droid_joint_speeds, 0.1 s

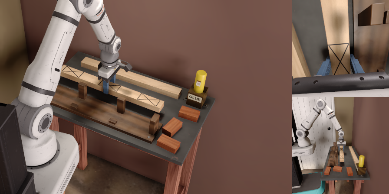R joints 13 36 115 0 29 -92, 525 -107 61, 0 0 -100, -98 18 0, 45. Torso joints 481. Camera -791 -527 1259, 73 14 -67, 25 -96 7

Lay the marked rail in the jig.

[0.03, -0.60, 0.32, 0.01, 0.28, -0.04, 0.68, 0.000]
